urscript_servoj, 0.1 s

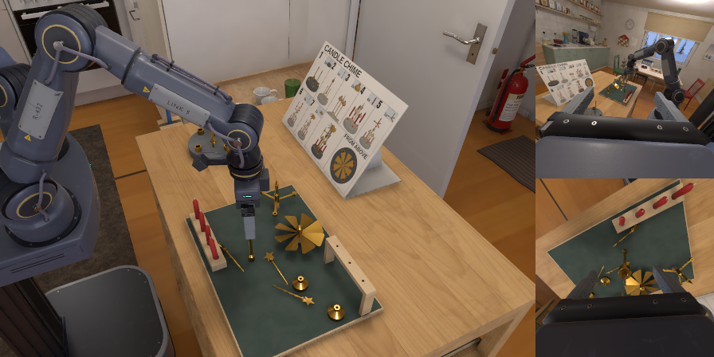R joints -21 36 -58 87 12 60 -13, 476 -419 169, 0 0 -100, 34 94 0, 101. L joints -42 -33 -68 100 37 93 92, 286 293 460, 35 -93 -9, -93 -36 12, 110. Torso joints 577. Base. Camera 260 -1010 827, 30 68 -66, 91 -42 -1
servoj([-0.3640, 0.6312, -1.0058, 1.5229, 0.2155, 1.0553, -0.2292]) # right
rq_move(21) # right
servoj([-0.7305, -0.5742, -1.1947, 1.7497, 0.6491, 1.6268, 1.5981]) # left
rq_move(0) # left
set_torso([0.577])
set_base([0.000, 0.000, 0.0000])

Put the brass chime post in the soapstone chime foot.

servoj([-0.3471, 0.6479, -0.9931, 1.5432, 0.2274, 1.0145, -0.2376]) # right
rq_move(25) # right
servoj([-0.7342, -0.5727, -1.1945, 1.7506, 0.6487, 1.6269, 1.5967]) # left
